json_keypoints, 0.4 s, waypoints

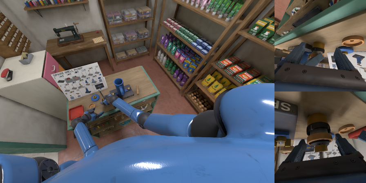R 578 195 85, 50 49 -71, -70 71 0, 86. L 476 266 79, 58 -41 -71, 58 82 0, 86. Base. Camera 97 -17 901, 51 -13 -85, -24 -97 0
{"right": {"points": [517.6, 136.0, 169.9, 615.1, 157.6, 84.7, 540.3, 233.2, 84.6]}, "left": {"points": [406.3, 314.6, 164.0, 506.3, 309.0, 79.3, 444.9, 222.6, 78.9]}, "base": [0.0, 0.0, 0.000]}

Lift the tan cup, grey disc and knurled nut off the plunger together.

{"right": {"points": [517.8, 136.2, 168.6, 603.3, 169.8, 83.4, 552.5, 221.2, 83.3]}, "left": {"points": [406.6, 314.8, 163.9, 506.5, 309.1, 79.1, 445.1, 222.7, 78.8]}, "base": [0.1, 0.2, 0.000]}
